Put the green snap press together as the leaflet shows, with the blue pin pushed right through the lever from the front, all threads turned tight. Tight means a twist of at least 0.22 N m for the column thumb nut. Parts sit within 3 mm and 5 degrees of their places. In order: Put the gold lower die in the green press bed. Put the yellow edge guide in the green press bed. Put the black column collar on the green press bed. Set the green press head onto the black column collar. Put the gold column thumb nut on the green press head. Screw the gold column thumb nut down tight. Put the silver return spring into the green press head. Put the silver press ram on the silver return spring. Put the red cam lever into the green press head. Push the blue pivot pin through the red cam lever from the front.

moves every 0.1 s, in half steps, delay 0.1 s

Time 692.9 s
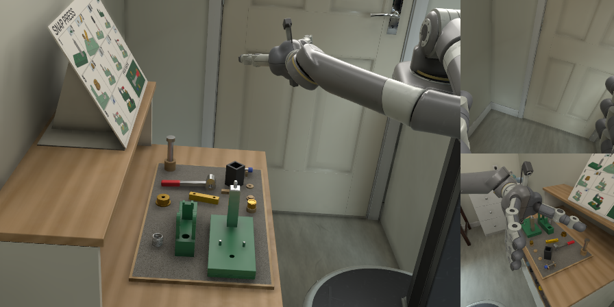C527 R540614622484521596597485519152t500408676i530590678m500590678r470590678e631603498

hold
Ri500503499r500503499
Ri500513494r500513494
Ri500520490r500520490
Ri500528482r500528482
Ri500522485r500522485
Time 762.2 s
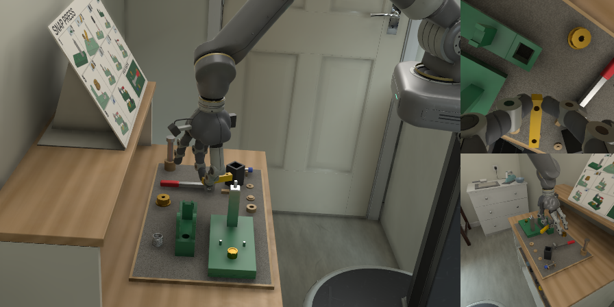C527 R497665542499600502448498586008t500483675i530598675m500514678r470595677e565529568

R515472474500462500500
R516470472500462500500
R517472475500464500500
R517472473501464498500
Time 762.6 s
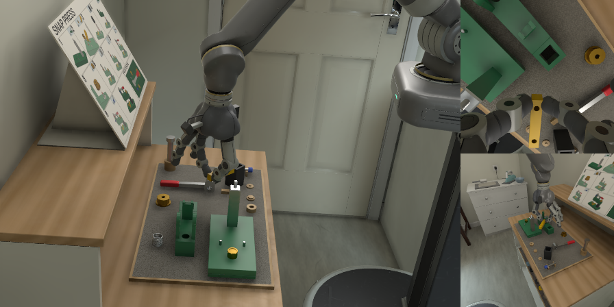C527 R500659536498600502428497569008t500483675i530595676m500514678r470594676e568526568

R515470474501464498500
R516472472498462499500e507486512
R515472474498462499500e509486513
R516472476500464500500e510486507
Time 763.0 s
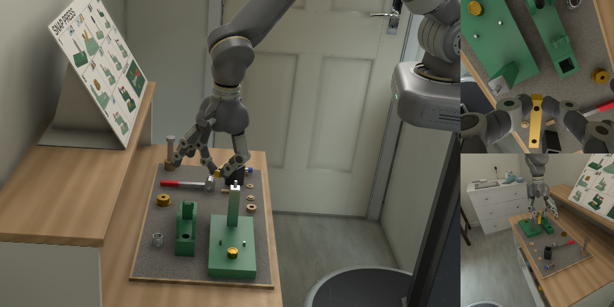C527 R504652530498600501409498542008t500483675i530595677m500514678r470594676e571521570

R517472473500464500500
R515472474500466500500
R509484486501480498500
hold
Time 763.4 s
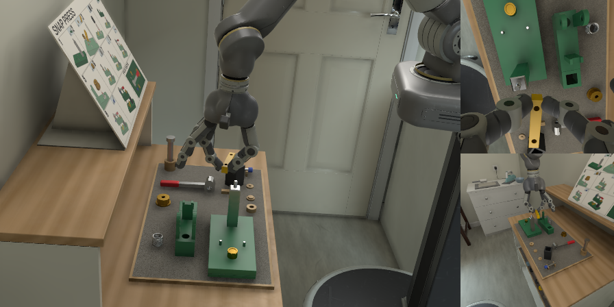C527 R507647525497600500402497521008t500483675i530595677m500514678r470594676e573519571

hold
R500500500500500500500
R501496498500496500500
R508488488500484500500
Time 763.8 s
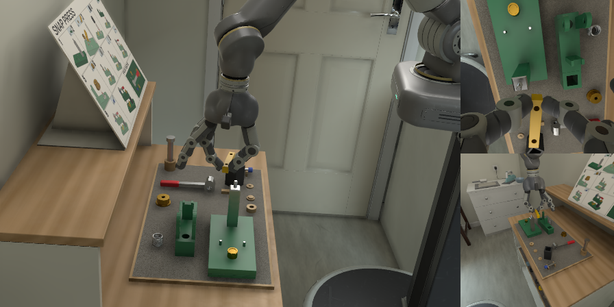C527 R507646524498600501402498519008t500483675i530595677m500514678r470594676e573519571

R513478477500470500500
R517470473500464500500
R515470474500462500500
R515472474500462500500
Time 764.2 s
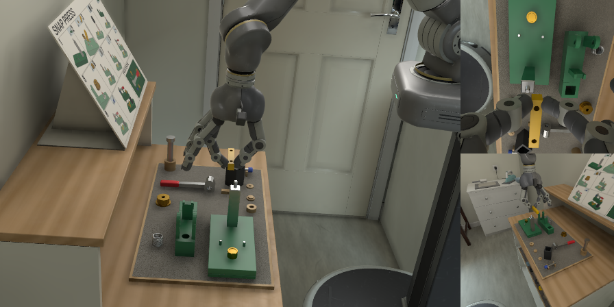C527 R510641519498600500400498493008t500483675i530595677m500514678r470594676e575517571

R515472474500464500500
R517470473498464499500
R517472475498462499500
R515472474500462500500
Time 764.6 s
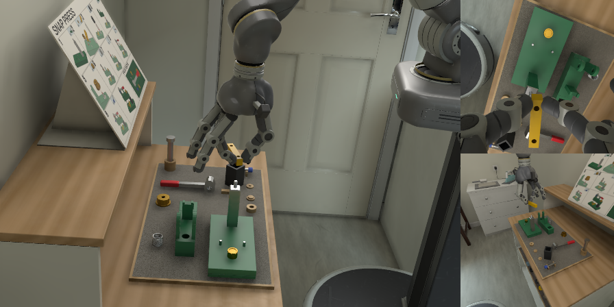C527 R514634513498600499407497465008t500483675i530595677m500514678r470594676e577515572

R516472472500464500500
R516472472500464500500
R515472474500462500500
R515472474500462500500
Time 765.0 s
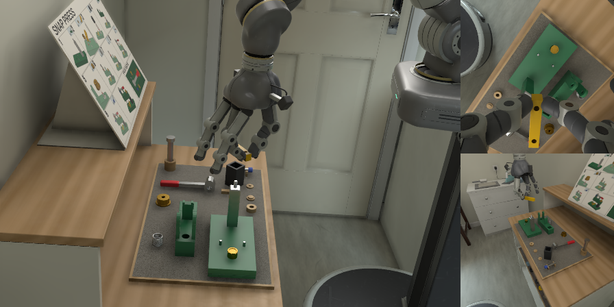C527 R517629508498600498418497442008t500483675i530595677m500514678r470594676e578513572

R517478475501464498500
R513498477500464500500
R509520482500464500500
R505546489500464500500
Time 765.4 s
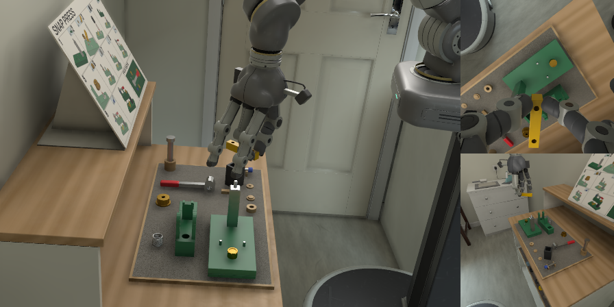C527 R520628502499600498441498419008t500483675i530595677m500514678r470594676e578514571

R505570494500462500500
R504590497500462500500
R501604498498464499500
R500608500497464501500e453558495
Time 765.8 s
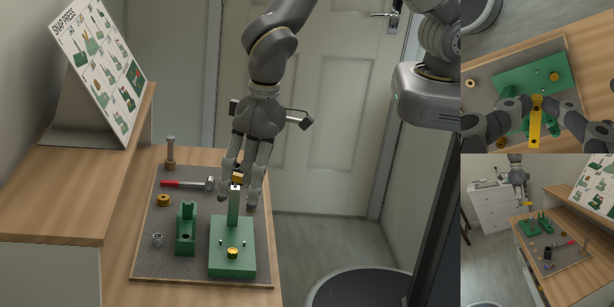C527 R521647501500600498467498406008t500483675i530595677m500514678r470594676e570523569

R499608502499462502500
R502600501499464502500
R500588500499470502500
R500564500499478502500
